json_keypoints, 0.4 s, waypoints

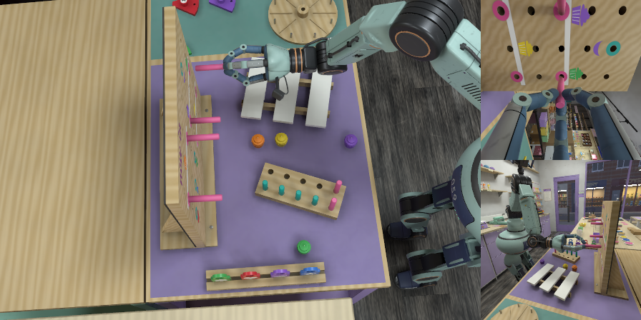R 629 -327 239, 100 0 0, 0 -50 87, 7, tips 0 -12 145, 9 5 145, -10 6 145. Base. Camera 573 342 1368, 3 -35 -94, -100 6 -6
{"arm": {"points": [508.6, -326.9, 239.3, 628.5, -320.4, 227.0, 628.6, -334.1, 250.6], "thumb": [0.0, -12.2, 145.0], "index": [9.1, 5.3, 144.9], "middle": [-10.3, 6.4, 144.6]}, "base": [0.0, 0.0, 0.000]}

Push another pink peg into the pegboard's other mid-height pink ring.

{"arm": {"points": [516.5, -327.3, 241.4, 636.5, -320.0, 227.4, 636.6, -335.5, 254.2], "thumb": [0.0, 8.4, 132.5], "index": [-15.9, -7.7, 125.9], "middle": [12.8, -10.4, 125.6]}}
